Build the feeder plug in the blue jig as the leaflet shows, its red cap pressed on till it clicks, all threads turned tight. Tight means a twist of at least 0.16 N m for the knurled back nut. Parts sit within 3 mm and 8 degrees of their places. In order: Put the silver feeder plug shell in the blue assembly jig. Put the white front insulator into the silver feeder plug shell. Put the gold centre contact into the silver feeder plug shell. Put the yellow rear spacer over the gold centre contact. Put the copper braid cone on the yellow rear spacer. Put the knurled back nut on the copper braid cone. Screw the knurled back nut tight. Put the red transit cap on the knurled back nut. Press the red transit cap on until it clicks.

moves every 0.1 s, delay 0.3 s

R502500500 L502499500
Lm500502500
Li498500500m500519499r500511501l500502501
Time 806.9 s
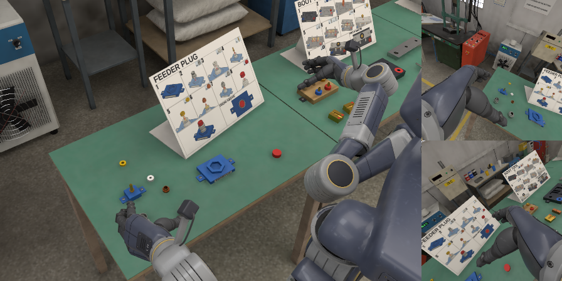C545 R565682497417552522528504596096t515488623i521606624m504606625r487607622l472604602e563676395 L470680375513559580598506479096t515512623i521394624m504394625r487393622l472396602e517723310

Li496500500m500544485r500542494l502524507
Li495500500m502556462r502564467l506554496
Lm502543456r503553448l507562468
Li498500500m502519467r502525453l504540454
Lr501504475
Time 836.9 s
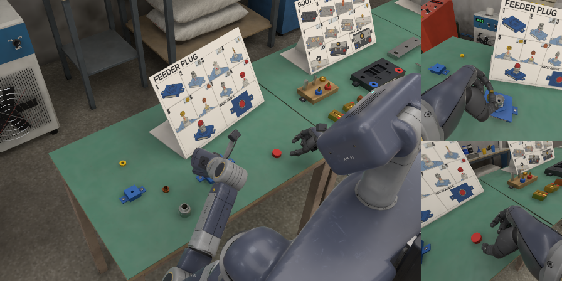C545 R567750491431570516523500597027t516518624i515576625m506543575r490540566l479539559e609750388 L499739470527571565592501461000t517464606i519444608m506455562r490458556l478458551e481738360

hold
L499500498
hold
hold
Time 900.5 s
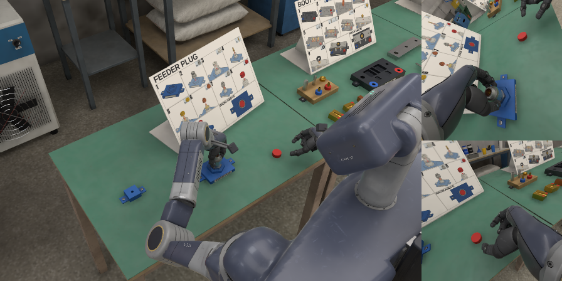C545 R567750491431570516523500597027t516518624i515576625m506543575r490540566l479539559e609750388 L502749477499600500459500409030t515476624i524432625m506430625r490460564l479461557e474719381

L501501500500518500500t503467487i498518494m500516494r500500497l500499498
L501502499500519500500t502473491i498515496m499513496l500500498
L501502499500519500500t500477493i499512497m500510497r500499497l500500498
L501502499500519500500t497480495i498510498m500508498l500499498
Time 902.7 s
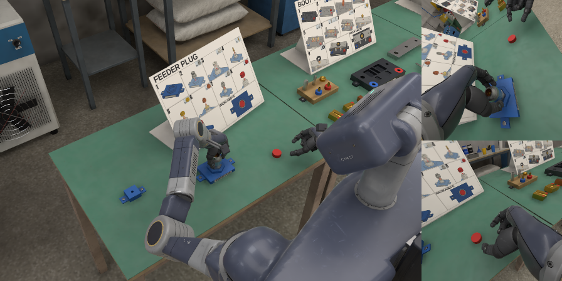C545 R567750491431570516523500597027t516518624i515576625m506543575r490540566l479539559e609750388 L502749477500600500447500415038t521481624i524428626m505428625r490458556l478458551e474717382

Lt498498500i500503500m500501500r500501506l500501505
Lt498495500i500506500m500505500r500500503
Lt499495500
Lt499500500i500505500m500505500
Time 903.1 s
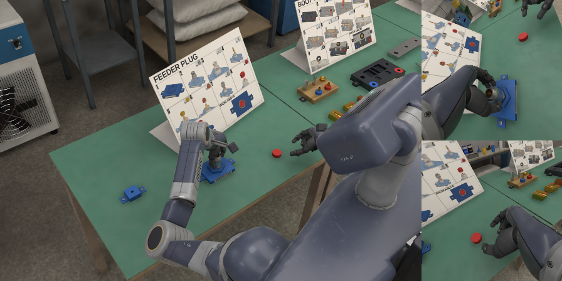C545 R567750491431570516523500597027t516518624i515576625m506543575r490540566l479539559e609750388 L502749477500600500459500409038t517480625i524426626m506427625r490460563l478460555e474719381

Lt500489497i499506498m500504498
Lt502472491i498513496m499511495r500500498l501500498
L500500498500501500500t504458483i497519493m499517492r500500497
L500500499500506500500t504458482i497520493m499519492l501499497
L500500499500513500500t504458482i497521493m500520492r500500497l501500497
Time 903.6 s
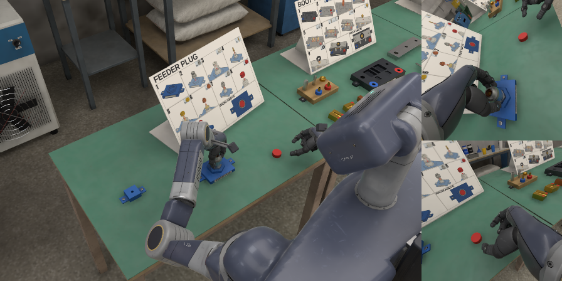C545 R567750491431570516523500597027t516518624i515576625m506543575r490540566l479539559e609750388 L502749477500600500459500409032t516478624i524432625m506431625r490460566l478461560e474719381

L500501499500518500500t503460483m500519493r500500497
L500501499500519500500t501462484i498520493m500518493r500500497l500500498
L501502499500519500500t498465486i498518494m500515494r500500497l500500498
L501502499500520500500t494470489i499516495m501512495l500500498
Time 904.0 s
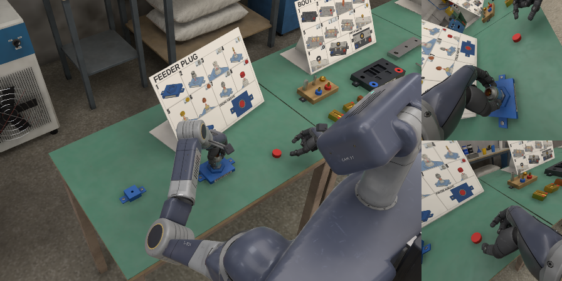C545 R567750491431570516523500597027t516518624i515576625m506543575r490540566l479539559e609750388 L502749477500600500448500415029t519475624i523432625m505432624r490460562l479461556e474718382

L501501498500520500500t491473491i499514496m501509497r500499497l500499498
L501501498500520500500t495478494i499513497m501508498r500500498l500500498
L502501497500515500500t495490498i499506499m500504499r500500499l501500500
L502500497t501500500i499500500m500499500r500501502l500501501
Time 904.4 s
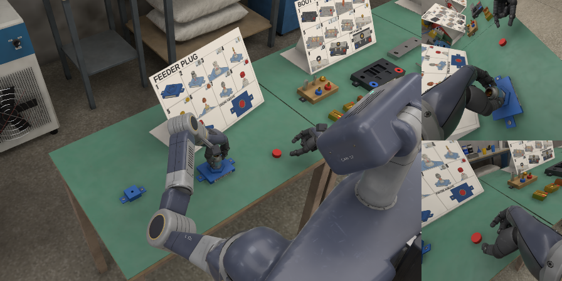C545 R567750491431570516523500597027t516518624i515576625m506543575r490540566l479539559e609750388 L502750477500600501426500433028t524475624i523431625m505433624r490460559l479461554e475714386

L501499498500496500500t500502500i499498500m500499500r500500502e496500498
L500499499499487500500t500503500i500497500m500498500l500500501
L500499499499477500500t500503500i500496500m500497500
L500499499500468500500
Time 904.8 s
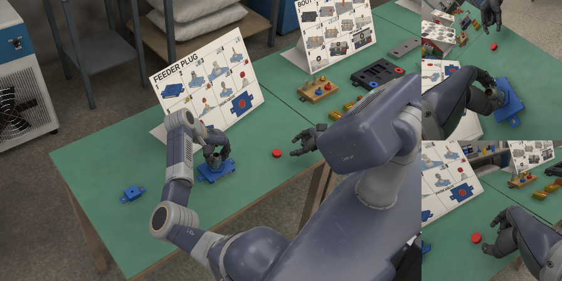C545 R567750491431570516523500597027t516518624i515576625m506543575r490540566l479539559e609750388 L502750477500600501417500445030t524477624i523431626m504432625r491461559l479461553e476711389

L500499499501469500500i500499500
L501498498501476500500t496501500m501499500r500500502l500500502
L501498499501486500500t493500500m501499500l500500504
L500499500500495500500t493500500i501500500
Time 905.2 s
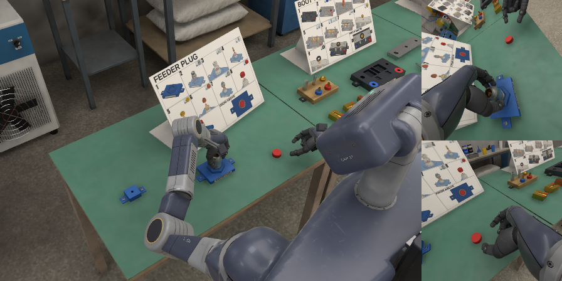C545 R567750491431570516523500597027t516518624i515576625m506543575r490540566l479539559e609750388 L502750477500600500443500418037t524480624i523427626m505429625r491460560l479461554e474716384

L500500499t495500500m501499500r500500502l500500504
L500500499500500500500t496499500i500502500m501501500r499499504
Lt498496500i500506500m501504500
hold
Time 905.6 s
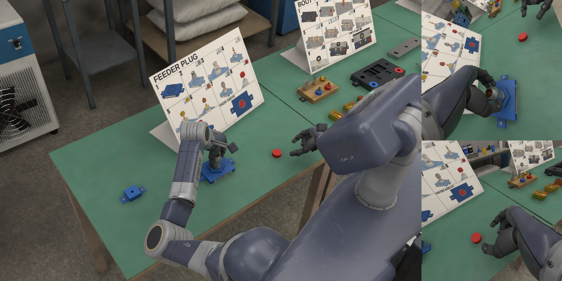C545 R567750491431570516523500597027t516518624i515576625m506543575r490540566l479539559e609750388 L502749477500600500459500409037t518480624i524427626m505428625r491460562l479461557e473719381

Lt499501500m500504500r500500501
Lt500490498i499505499m500504499
Lt502473492i498513496m499511496r500500498l501500498
L500499498t504459484i497520493m499517493r500500497
L500500498500506500500t504458483i497521493m499519492l501500497
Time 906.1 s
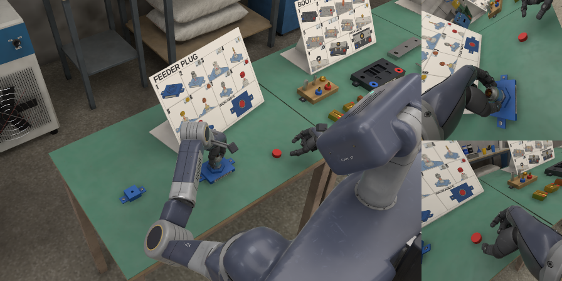C545 R567750491431570516523500597027t516518624i515576625m506543575r490540566l479539559e609750388 L502749477500600501459500409033t516479624i524432626m507431625r490460566l478461560e474719381

L500500499500513500500i497522492m499520491r500500497
L500501499500518500500r500500497l501500498
L500501499500519500500t501463485i498521493m500518493l500500498
L500501499500519500500t498467488i498518494m501515495r500500497l500500498
L501501499500519500500t495471490i499516495m501512496l500500498
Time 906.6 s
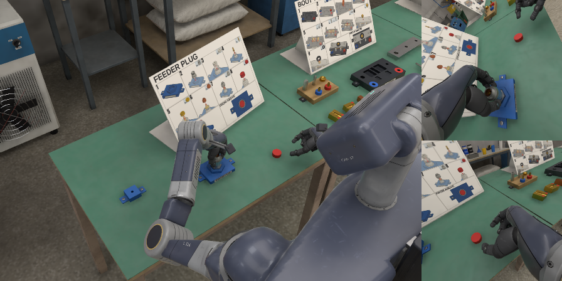C545 R567750491431570516523500597027t516518624i515576625m506543575r490540566l479539559e609750388 L502749477500600500450500413029t518476624i523432625m505431625r490460563l479461557e474718382

L501501498500520500500t491474492i499514496m501510497r500499497l500499498
L501501498500520500500t488477493i499513496m502508497l500499498
L502501497500514500500t487479494i499513497m502507498r500499498l500499498
L502501497500507500500t486480494r500499498l500499498
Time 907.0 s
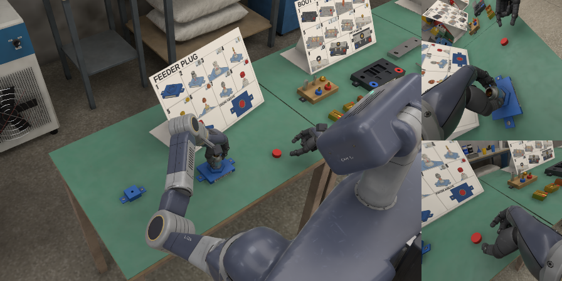C545 R567750491431570516523500597027t516518624i515576625m506543575r490540566l479539559e609750388 L502749477500600501429500430028t524476624i523432625m504434624r490460559l479461554e474714386

hold
Li498510498m500509497r500499499l500499499
Lt495482496i498508498
R495503500 L499500500t495492498i499504499m500504499
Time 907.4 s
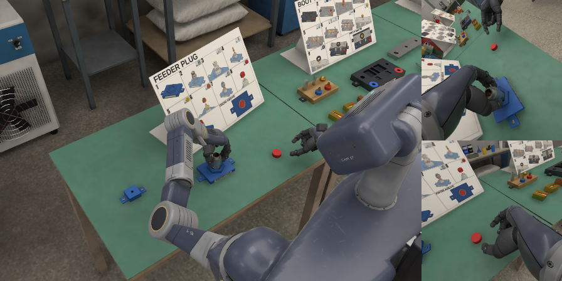C545 R567750491431570516523500597027t516518624i515576625m506543575r490540566l479539559e609750388 L502750476500600501416500445028t520476624i524433625m506432625r490459557l478459552e476711389

R488509502 Lt500501500i501500500m501500500
R482514503 L499500500t499502500i501498500m500498500l500501500
R478516504 L499499500t499503500i500497500m500497500r500501500e498495501
R479515503 L500490499t499503500i500496500m500496500
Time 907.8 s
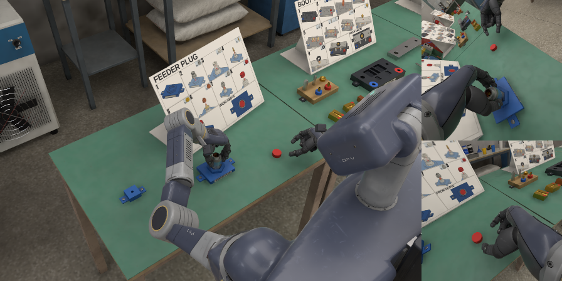C545 R565751492431571516523500597027t516518624i515576625m506543575r490540566l479539559e609750388 L502750476500600500416500446029t520477624i524433626m506432625r490458556l478458551e476711389

R484511502t500502500i500499500 L500478499t498501500m500498500r500501502l500500501
R491506501t500510500i500490500 L498474496500495498500t497508500i500489500m500491500r500501504l501501503
R497503500500500500500t500512500i500489500 L495476492500489495500t496510500i499487500m500488500r499499506
Rt500501500i500497500 L492484489501486493500r500500506l501501506
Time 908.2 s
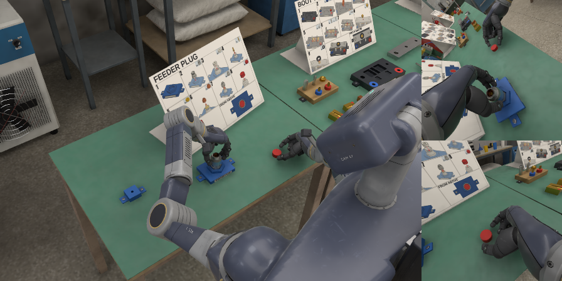C545 R556758494431571516523500597027t516518624i515576625m506543575r490540566l479539559e610750389 L502747477500600501416500446037t520480624i525429626m506428625r490459556l478459551e475709390

R500500499t500505499i501495499m500500499r500500499l500500499 L492492489501484493500t498505500
Rt500511497i501489497m500500497r500500497l500500498 L493496491501486494500r500501503
Rt501519495i502483495l500500497 L495497493501490495500t499501500r500500502l500500502
Rm500500497r500500497 L497499496500494497500r500500502
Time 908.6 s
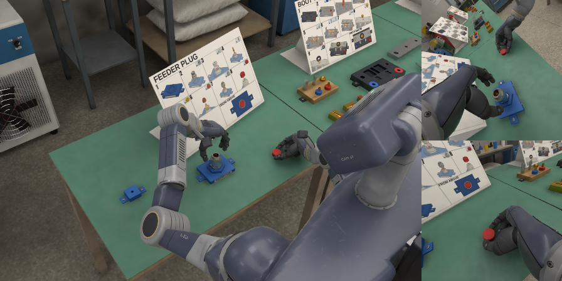C545 R555760494431571516523500597017t516524625i515569625m506543575r490540566l479539559e610750390 L500738474507600502426507433058t516489624i524417626m506416625r490459562l479460556e471710385

Rm500500497r500500497l501500497
Rm500500497r500500497 Ll500500501
Rm500500497r500500497l501501498 L501499499
Rm500500497r500500497l500500498 L501499498
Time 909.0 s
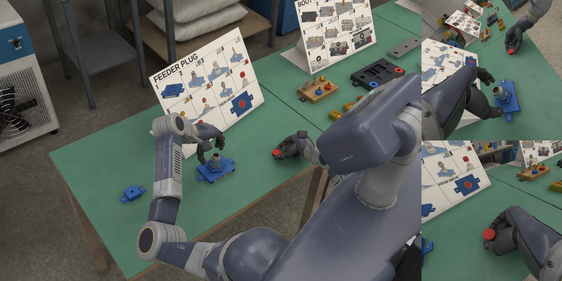C545 R555760494431571516523500597013t515527624i516567625m506544571r490540563l479539556e610750390 L498737472513599504437512423060t515491624i524416626m506416625r490460565l478460559e470716379

R501496499 L498499496501496498500
R500491499m500500497r500501497l500500498 L495498493501490496500
R497484498 L493497491501486494500e495512482
R492479495500499500500m500500497l500501499 L493497489501485493500
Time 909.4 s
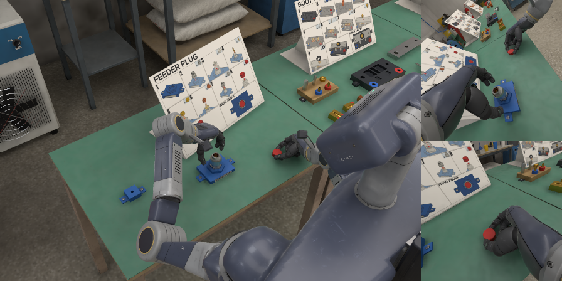C545 R555760494431571516523500597013t515527624i516567625m506544567r490540559l479540554e610750390 L498737471514599504437512423060t515491624i524416626m506416625r490460566l478460559e470716379

R480478491500497500500 L492498489501484492500
R468480486500496500500t502516496m500501498r499501499l500501499 L492498489501484492500
R461482483500495500500 L492498489501484493500
R459483482500495500500 L492498489501484493500
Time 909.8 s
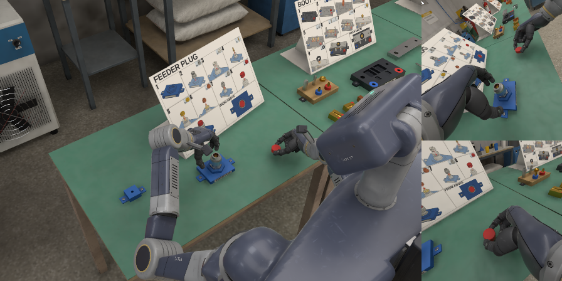C545 R552753493431571515522500598013t515527624i515567625m506544564r490541557l479540552e607751392 L495736468521597509456518412060t515491624i524416626m506416625r490460566l478460560e468721372

R458484482500495500500r500502499l500501500 L493498489501484493500
R458485483500495500500 L493498489500484493500
R460487483500495500500 L493499489501484493500
R462489483500495500500 L493499489501484493500
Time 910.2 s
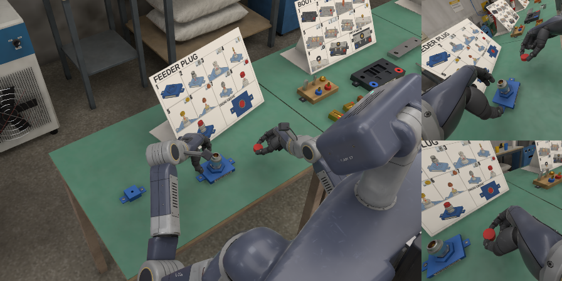C545 R535745485430571510515500599014t515527624i515567625m506545563r490542556l478541551e603752396 L492736464529594517482523404060t515491624i524416626m506416625r490460566l478460560e470729363

R469491486500496500500 L494499490500487494500
R478493490500497500500e484498503 L496499493500490495500
R488496494 L498500496500494497500
R496498498
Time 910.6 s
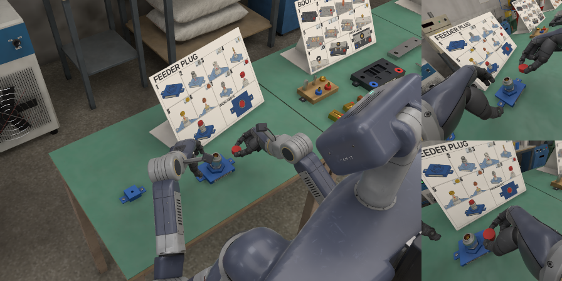C545 R517740478430571505507500600014t515527624i515567625m506545563r490543556l478542551e595751402 L489735459534590526508525404060t515491624i524416626m506416625r490460566l478460560e475736355

R500499500
hold
hold
L501499499
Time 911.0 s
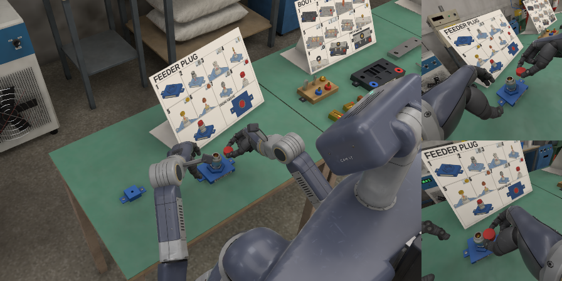C545 R512738476430571504506500600014t515527624i515567625m506545563r490543556l478542551e591751402 L487735458536589529516525404060t515491624i524416626m506416625r490460566l478460560e478738353

hold
L502500499
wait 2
R491500500
R481501500500500501500
R478502500
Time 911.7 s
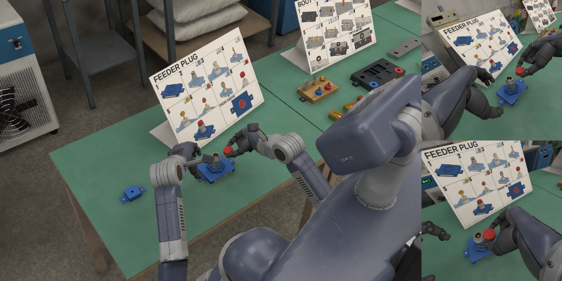C545 R512738476430571504506500600014t515527624i515567625m506545563r490543556l478542551e591751402 L488735458535589529516524404060t515491624i524416626m506416625r490460566l478460560e478738353

R481505501
R489507500
R497508499t501512497i501488497
R501509499t500504499i500496499
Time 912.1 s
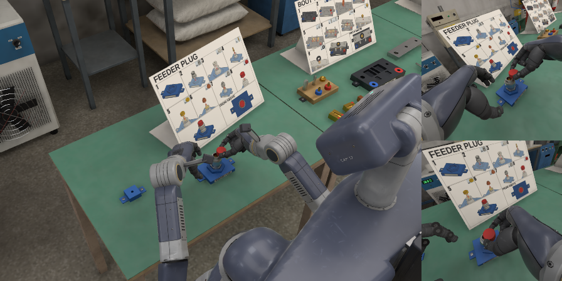C545 R506739476429570504506500600014t515527624i515567625m506545563r490543556l478542551e587750404 L488735458535589529516524404060t515491624i524416626m506416625r490460566l478460560e478738353

R501509500t500499500i500501500
R501505500t500498500i501502500
Rt500497500i501503500
Rt500497500i500503500
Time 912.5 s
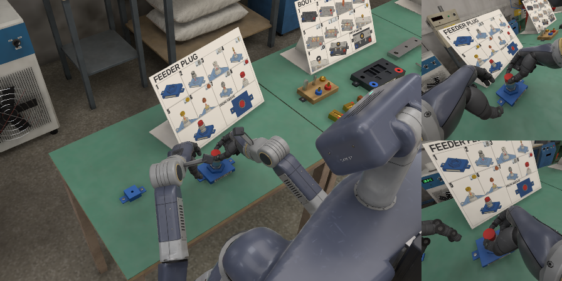C545 R503743477429570504506500600014t515527624i515567625m506545563r490543556l478542551e587750404 L488735458535589529516524404060t515491624i524416626m506416625r490460566l478460560e478738353

R501500499
R501498499t500497500m500499505r500500503l500500502
R501489499i500501500m500500506r500498506l501498505
R500482497m500500507r500498504l500499503
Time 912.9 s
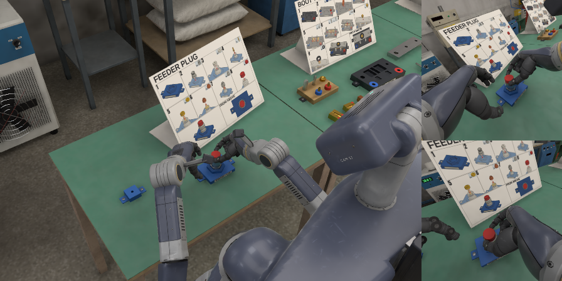C545 R503744477429570504506500600019t515524624i516571625m506545563r490543556l478542551e588750403 L488735458535589529516524404060t515491624i524416626m506416625r490460566l478460560e478738353

R500486488i500501500m500500506r500498505l501498505
R500494481m500499505r500499505l500499504
R500501485
R500507492m500500502r500500502
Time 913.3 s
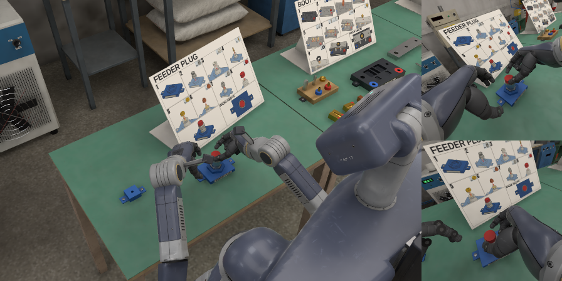C545 R503740476429570504506500600022t515521624i515572625m506544569r490542561l478540555e586750404 L488735458535589529516524404060t515491624i524416626m506416625r490460566l478460560e478738353

R501509497r500500501l501500501 L501499500
R501509499
R500511499
R500513499i498501501
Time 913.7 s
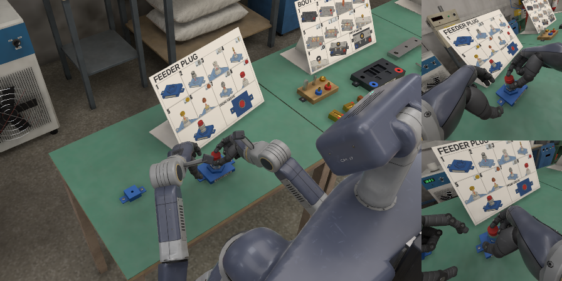C545 R502740470429570504506500600022t515521624i515573625m506543574r490541565l478539559e589750402 L488735458535589529516525404060t515491624i524416626m506416625r490460566l478460560e478738353

R500513499
hold
hold
Ri497502500
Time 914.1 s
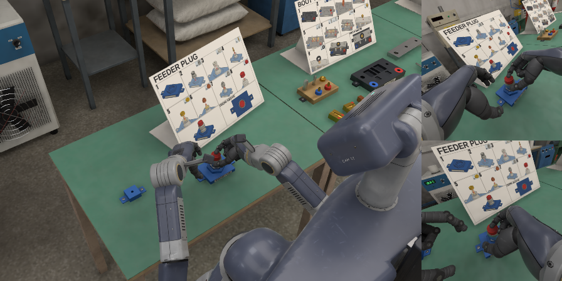C545 R503741471428569506506498600022t515521624i517572625m506544574r490541566l479539559e591751402 L488735458535589529516525404060t515491624i524416626m506416625r490460566l478460560e478738353

Ri496503500
R499514499
R499516499i495503501
hold
Ri495504501
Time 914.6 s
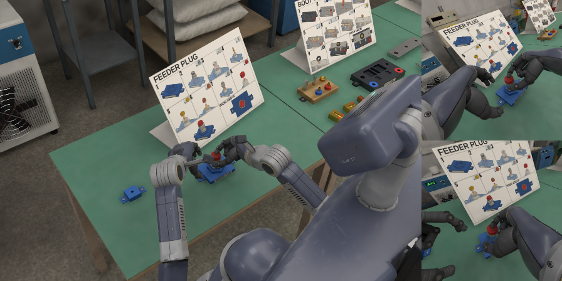C545 R503741471427569506506497600022t515521624i516572625m506544574r490541566l479539559e591751402 L488735458535589529516525404060t515491624i524416626m506416625r490460566l478460560e478738353

R499517499
Ri495505500
R499515499 Lt500504500i500495500m500495500
R499507499 Lt500505500
R502496500t500495500i495509500
R514484500t500487500i495519499
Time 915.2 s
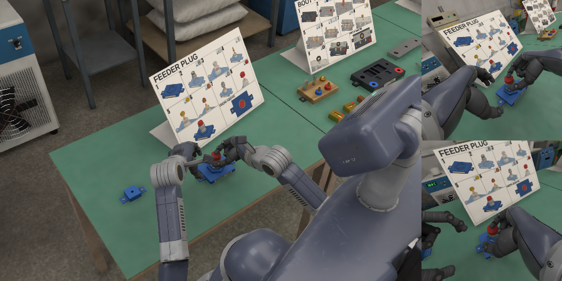C545 R503741470427568507506496600022t515521624i516572625m506544574r490541566l479539559e592751401 L488735458535589529516525404060t515491624i524416626m506416625r490460566l478460560e478738353

R528473499t500479500i495529497
R537470496i501515499 L502498498
R538474496i503504500
R531481497i504495501
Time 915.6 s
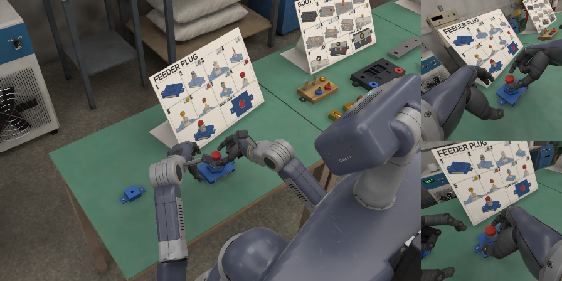C545 R506737470429570504506500600036t515514624i512586625m506544574r490541566l479539559e589751402 L488735459536589529516524404070t515496624i524411626m506411625r490460566l478460560e478738353

R522487498
R511493499
hold
hold
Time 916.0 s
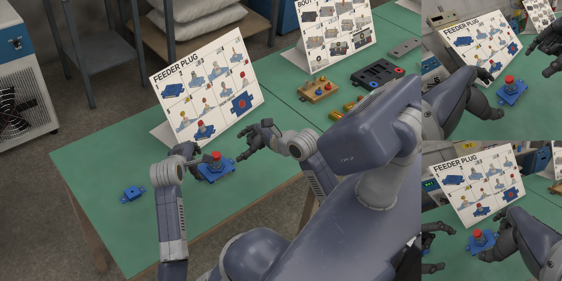C545 R521727469429570504506500600055t515499624i515595625m506544574r490541566l479539559e591751402 L488735458535589529516525404070t515496624i524411626m506411625r490460566l478460560e478738353

hold
hold
hold
hold
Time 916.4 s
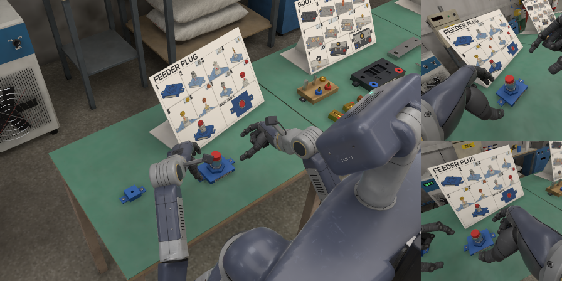C545 R522726469429570504506500600055t515499624i515594625m506544574r490541566l479539559e591751403 L488735458535589529516524404070t515496624i524411626m506411625r490460566l478460560e478738353

hold
hold
hold
hold
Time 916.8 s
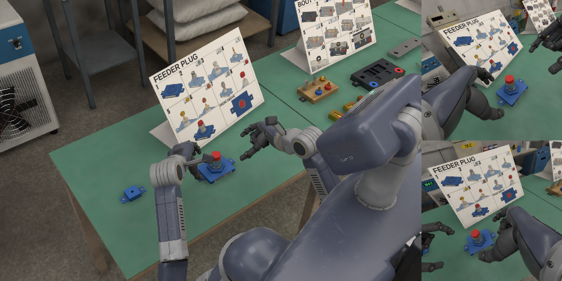C545 R522726469429570504506500600055t515499624i515594625m506544574r490541566l479539559e591751403 L488735458535589529516524404070t515496624i524411626m506411625r490460566l478460560e478738353

done
